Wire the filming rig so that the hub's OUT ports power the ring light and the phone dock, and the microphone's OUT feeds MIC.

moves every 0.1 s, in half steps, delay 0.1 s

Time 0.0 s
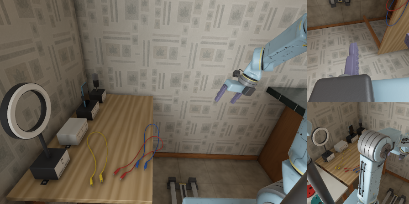C529 R588580396477596515404480480072e585496316

hold
B502500502
B506500507
B511500513
B518500520
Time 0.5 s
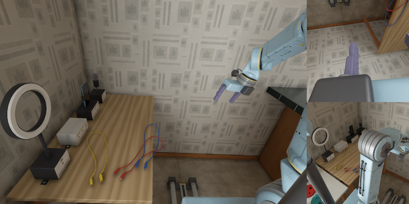C529 R587580397477596515404480478072e585496317

B524499527
B530498534
B535498539
B541497544
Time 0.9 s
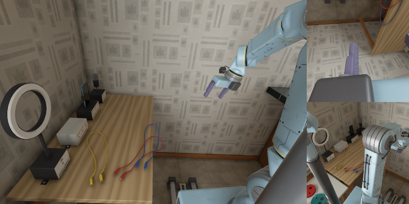C529 R577580408476596512407481470072e583496326

B547494549
B552491554
B556489559
B559486563
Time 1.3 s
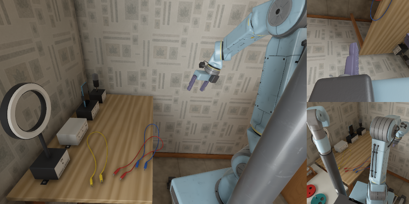C529 R560580427474596509412481456072e578496345

B561482565
B564478567
B565474568
B565470570
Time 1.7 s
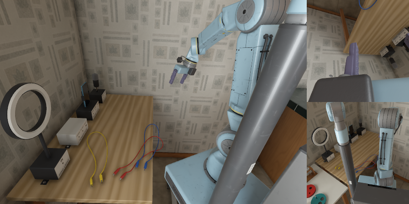C529 R538580448473596503423481439072e572496371

B563466570
B561463570
B558461569
B555458568
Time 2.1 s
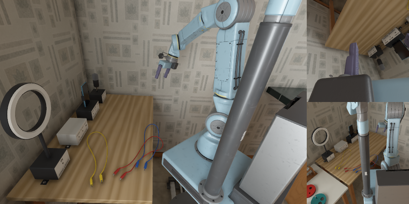C529 R518580467473596497438481424072e567496399

B550457565
B545457562
B540459559
B535461554
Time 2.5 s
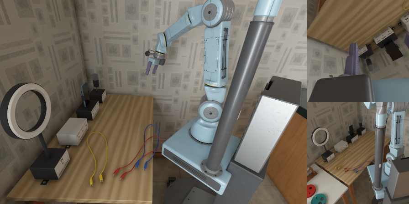C529 R502580480474596492454481414072e562496423

B530462550
B525465545
B521470540
B517474534
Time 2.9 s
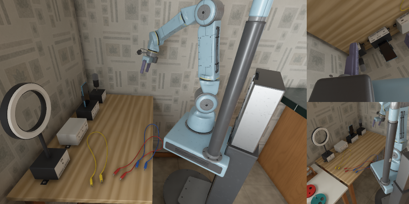C529 R493580487476596488467481408072e560496440

B512479527
B509484520
B506489514
B503494508
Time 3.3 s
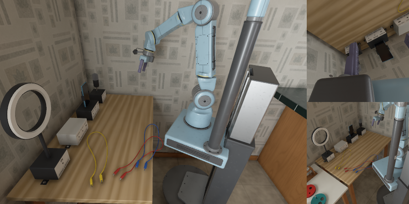C529 R488580489477596487474481405072e558496449

hold
hold
hold
hold
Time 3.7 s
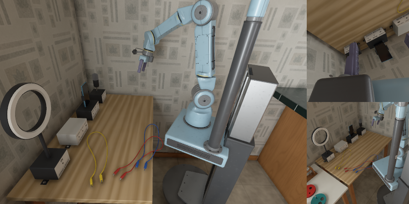C529 R488580489477596486475480405072e558496450

hold
R500502500
R500510500e500510500
R500522500e500524500
R500534500e500536500
R500542500e500540500
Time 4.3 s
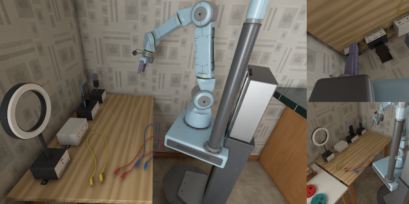C529 R488583489477596486475480405072e558498451

R500550500e496542502
R500548500e496542502
R500546500e497542500
R500542500e500542500
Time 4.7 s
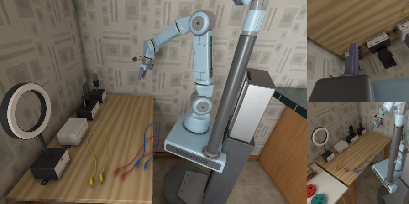C529 R488593489477596486475481405072e557507451

R500540500e500542500
R500540500e500542500
R500538500e501540498
R500540500e500540500
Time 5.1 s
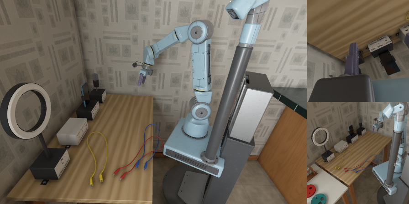C529 R488603489477596486475480405072e557516451

R500540500e500540500
R500542500e500540500
R500538500e503540500
R500540500e502540501
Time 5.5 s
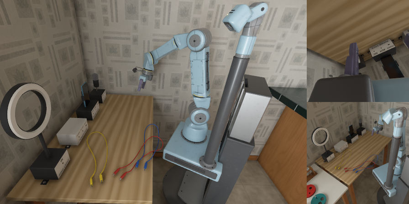C529 R488612489477596486475481405072e557525451

R500538500e500540500
R500540500e500540500
R498540499e500540500
R500538500e501540498
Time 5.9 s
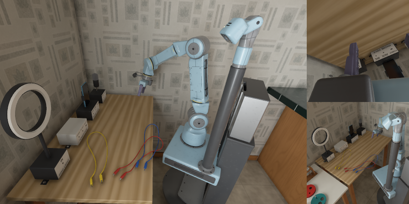C529 R488620489477596486475480405072e557534451

R500532500e504540498
R500524500e507536498
R500512500e506520499
hold
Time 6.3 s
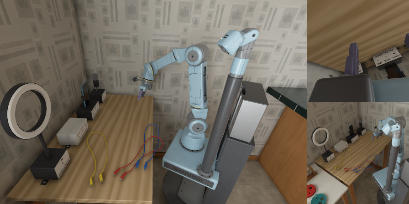C529 R488627489477596486475480405072e558542451

hold
hold
hold
R500502497500496500460
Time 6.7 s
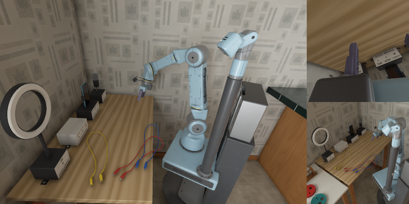C529 R488628489477596486475480405072e558543451

R497498482503476503460
R492492462507454504460
R488488443509432505461
R484486432509416508500
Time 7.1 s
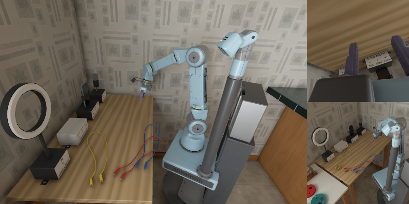C529 R487627485478596485493483402045e559543450

R483486426509410510500
R483488426511408512500
R482490425510408513500
R479490425507408514500
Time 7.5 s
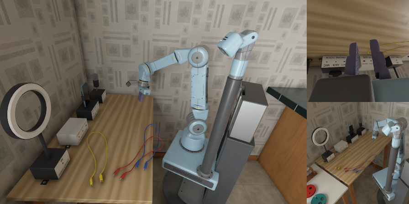C529 R483624470483596479556492417020e560543448

R479492425506408515500
R479496425506408518500
R478498427505410519500
R475498424503408518500
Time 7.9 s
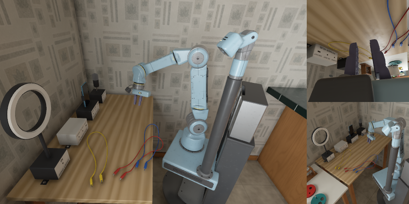C529 R479622453488596473596504473020e558543446

R475500424502408520500
R473502426501410521500
R473504426499410523500
R470504423498410524500
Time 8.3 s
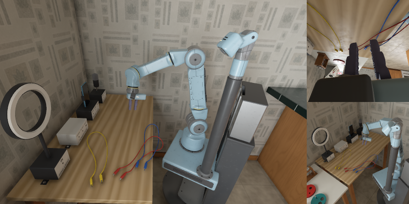C529 R473622437494595468590519540020e552544444

R470506423497410526500
R470510423495410525500
R469512422494410526500
R467512423491410529500
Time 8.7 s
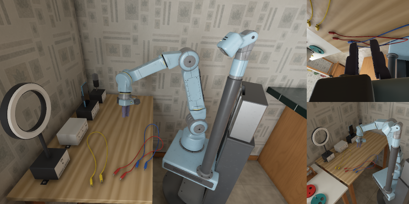C529 R467624420501593464540533585020e543546442

R466514425491412529500
R465516424490414531500
R463518422487412531500
R462520424487414531500
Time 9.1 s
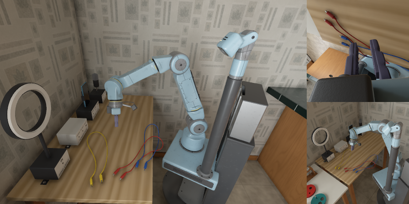C529 R459627403507591459471541587020e531551441

R460522423486416533500e435538485
R460524420485414534500
R457528420482414534500
R454530420479416535500
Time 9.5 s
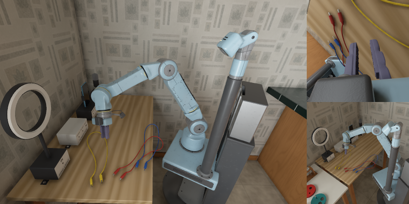C529 R451631386513589456417534544020e516560438

R456530422479418535500
R458530426479424535500
R461528437481438529500
R470522454485454521500
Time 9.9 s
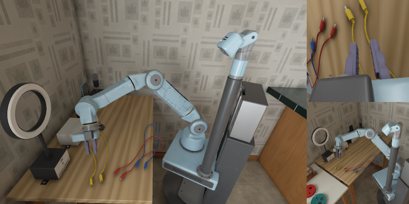C529 R441638369520586452402512481020e500574434

R484512476491474514500
hold
hold
hold
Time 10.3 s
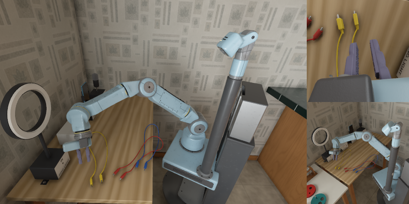C529 R437641363522584451409500459020e494582432

R511516486
R521534471
R529546459
R529550459500502500500
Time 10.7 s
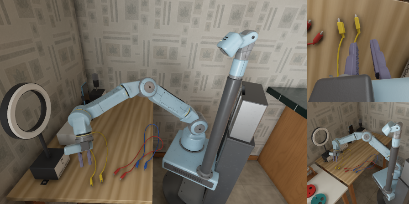C529 R440645359521584451408500460020e494582431

R522546467
R512540479
R507536488
R504532493
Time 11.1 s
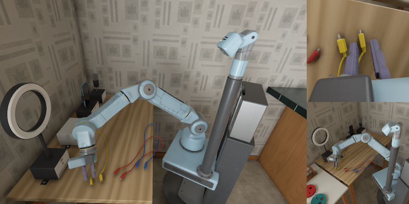C529 R445655352521584451408500461020e493584428

R500518497
hold
hold
R500500500500500500480
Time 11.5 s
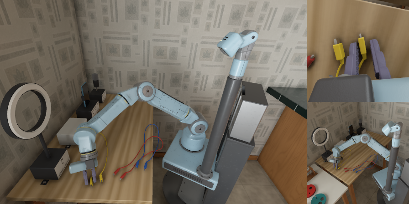C529 R445659351521584450408500461020e492585427

hold
hold
hold
hold
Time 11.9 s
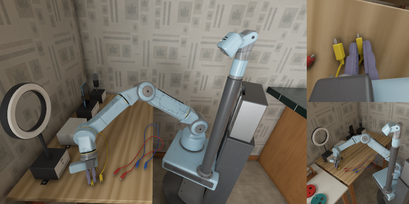C529 R445659351521584450408500461008e492585427

hold
hold
hold
R501476506502502501500
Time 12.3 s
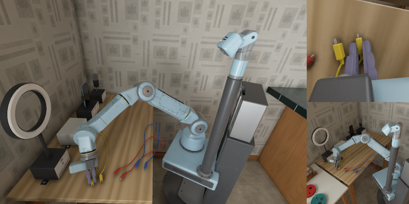C529 R445659351521584450408500461008e492585427

R500450513506504502500
R499446536514508509500
R497460554523514514500
R496466567528516516500
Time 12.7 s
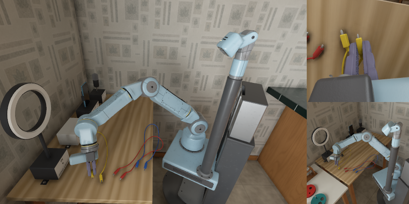C529 R445650357515588456406498465008e497579428

R495468566530516517500
R493472567529516519500
R493472567529516519500
R492474566529516519500
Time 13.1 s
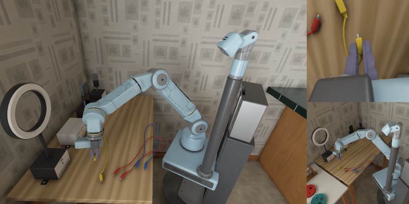C529 R444643372498597475403492476008e508568428

R490478565527518520500
R491480568527518520500
R490482565526518519500
R489484564525518520500
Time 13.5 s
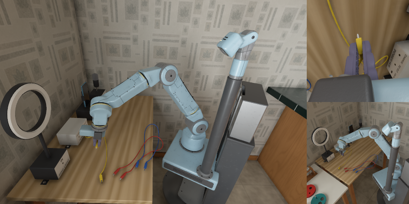C529 R441638386482598497403481486008e517561427

R489486564526518522500
R489486561526518522500
R487490559523518522500e525490479
R487492559523518522500
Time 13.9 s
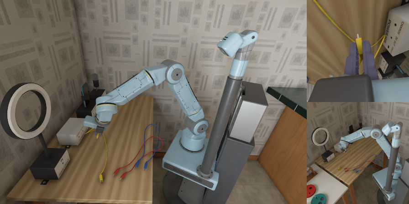C529 R439635400467593518406468495008e524557424

R487492559523518522500
R487494559522520524500
R487496559522520524500
R486498558522518524500
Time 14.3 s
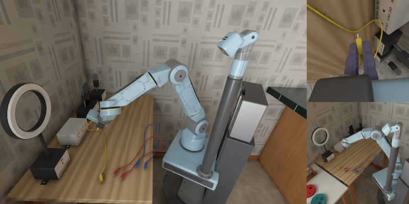C529 R436634413456581538412452501008e528556420

R484500560521518525500
R486502558520518527500
R486504558520520527500
R483504558518520528500
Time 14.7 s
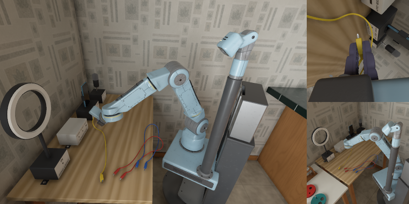C529 R433633426449564556424436504008e528557415

R481506560518518528500
R481508560515516528500
R481512560514516530500
R481514560513516531500
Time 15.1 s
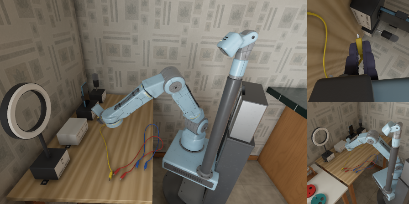C529 R429635440445545571440420504008e523562409

R480516561512514533500
R480516561512514533500
R479518560509512533500
R478522557506510534500
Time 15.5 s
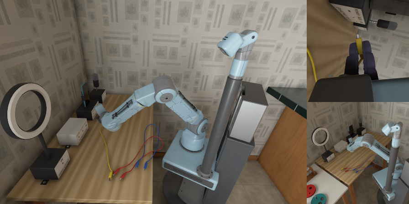C529 R424638453445524580462408502008e515571403

R480522556505510535500
R481520544504508529500
R488514534502504520500
R494506516501502511500
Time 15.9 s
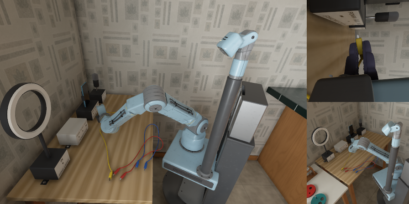C529 R420643464446509584484401500008e505581401

R499502504
R500500500500500500500
hold
R500504500
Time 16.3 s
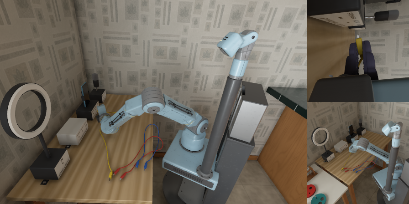C529 R420643465446507584487401500008e503584401

R496520505500502500500
R492534509
R488534508500502500500
R486522504
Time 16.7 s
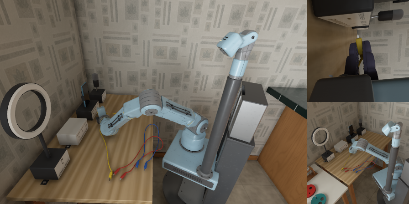C529 R419648467447507584487401500008e501586401

R483512502
R483504502
R484502500
R483502499
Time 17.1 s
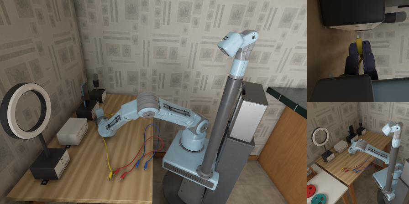C529 R415650467447507585487401500008e498590402

R483502499
R482502500
R482502500
R480502499502500501500
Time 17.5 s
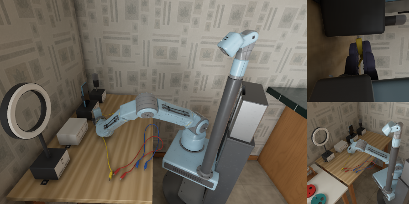C529 R412650467447507585487401500008e496592403

R479502501
hold
hold
R489502501
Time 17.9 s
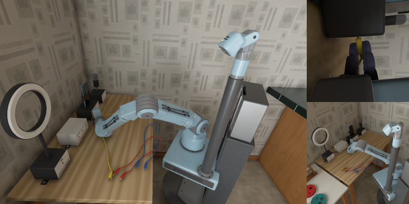C529 R412650467448507585487401500007e496593403

R494502501
R497502500
R499502502502498501510
hold
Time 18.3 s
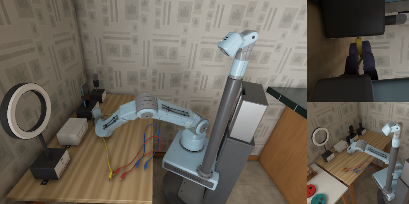C529 R412650467448507585487401501008e496592403

hold
R500502500500500500500
hold
hold
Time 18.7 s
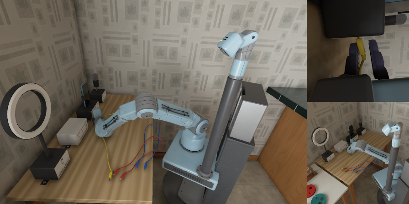C529 R412650467448507585487401501018e496592403

hold
hold
hold
hold
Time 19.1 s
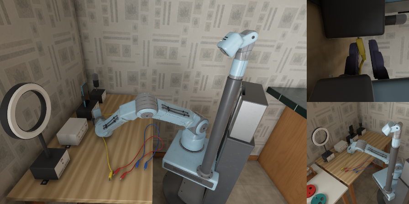C529 R412650467448507585488401501018e496592403

hold
hold
hold
hold
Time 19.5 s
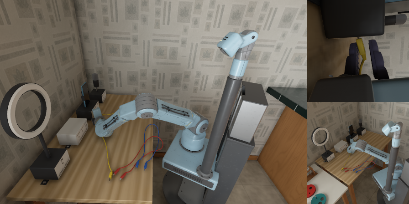C529 R412650467448507585488401501018e496592403

hold
hold
hold
hold
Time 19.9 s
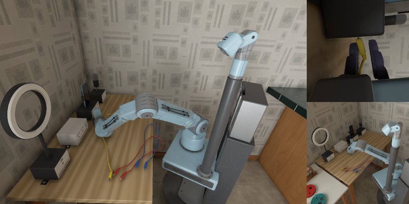C529 R412650467448507585488401501018e496592403

hold
hold
hold
hold
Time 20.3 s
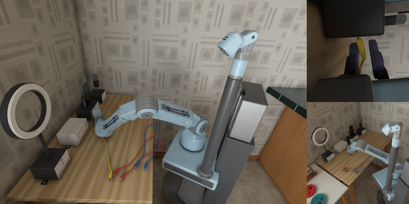C529 R412650467448507585488401501018e496592403

R506502502496500505503
R516504503492500509500
R523504504488500511500
R522504502487500513500
